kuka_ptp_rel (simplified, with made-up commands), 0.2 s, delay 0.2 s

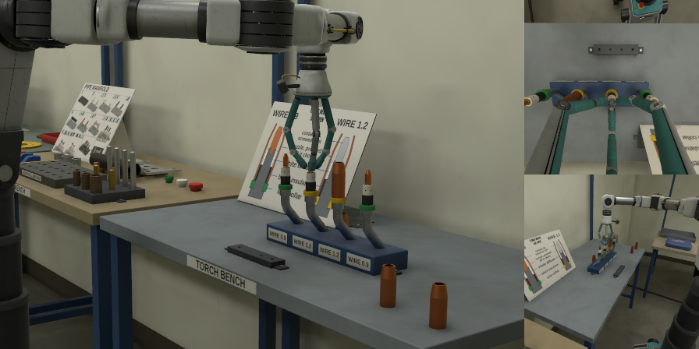R joints 87 58 -88 81 -92 89 152, 571 -354 193, 0 0 -100, 64 77 0, 17, tips 0 -14 199, 12 8 199, -13 8 200. Torso joints 436. Base. Camera -818 -1569 482, 70 69 -17, 70 -71 1

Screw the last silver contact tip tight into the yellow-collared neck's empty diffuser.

PTP_REL {A1 -0.07, A2 0.06, A3 0.03, A4 0.03, A5 0.05, A6 -0.02, A7 -23.78}
GRIP(17.9)
